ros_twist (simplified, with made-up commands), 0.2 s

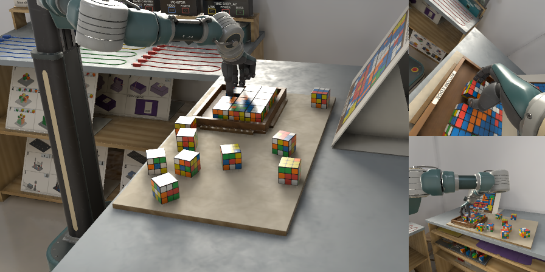R 471 -24 61, 0 0 -100, -2 100 0, 48, tips 15 15 125, 24 78 126, 6 78 126, -10 40 61, -22 40 55. Base. Camera 942 -1360 657, -35 82 -46, 93 36 -6

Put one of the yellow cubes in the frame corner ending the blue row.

twist: {linear: {x: 0.000, y: 0.003, z: 0.020}, angular: {x: -0.54, y: 0.00, z: 0.00}}
gripper: {position: 0.048}
thumb: {thumb_x: 0.000, thumb_y: 0.000, thumb_z: 0.000}
index: {index_x: 0.000, index_y: 0.000, index_z: 0.000}
middle: {middle_x: 0.000, middle_y: 0.000, middle_z: 0.000}
ring: {ring_x: 0.001, ring_y: 0.000, ring_z: 0.006}
little: {little_x: 0.001, little_y: -0.006, little_z: 0.018}
cmd_vel: {linear: {x: 0.000, y: 0.000}, angular: {z: 0.00}}
